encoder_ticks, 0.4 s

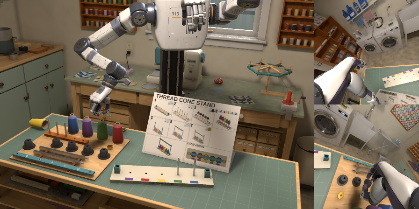R joints -20 56 -6 123 9 -82 86, 386 -441 193, 2 -3 -100, 61 -79 4, 9, tips 18 30 107, 18 64 108, 6 43 74, -10 41 66, -21 39 60. L joints 111 2 -77 78 71 -98 73, 558 -96 634, 0 0 -100, -100 0 0, 96, tips 15 12 123, 21 -106 124, 4 -106 125, -13 -107 122, -28 -104 102. Torso joints 926. Base. Camera 1739 -423 840, -90 16 -40, 17 99 2
1819,2683,1984,3445,2146,1111,3030,9,18,30,107,18,64,108,6,43,74,-10,41,66,-21,39,60,3308,2071,1171,2934,2860,932,2877,96,15,12,123,21,-106,124,4,-106,125,-13,-107,122,-28,-104,102,926,0,0,2048

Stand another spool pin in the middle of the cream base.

1615,2691,2177,3412,2168,1146,3119,9,18,30,107,17,64,108,6,44,74,-10,41,66,-21,39,60,3307,2070,1170,2935,2860,932,2877,96,15,12,123,21,-106,124,4,-106,125,-13,-107,122,-28,-104,102,926,0,0,2048
